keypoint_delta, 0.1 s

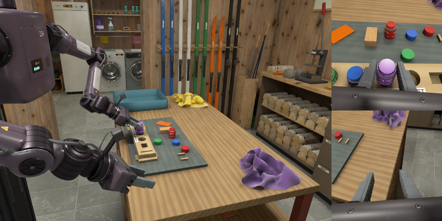R -50 381 492, 68 57 46, 56 1 -83, 45. L -121 463 1000, 82 55 16, 19 1 -98, 34. Base. Camera 1414, 0 36 93, 100 -1 0

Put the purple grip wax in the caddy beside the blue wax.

R500500500 L501512500493499534506499467 B500500500
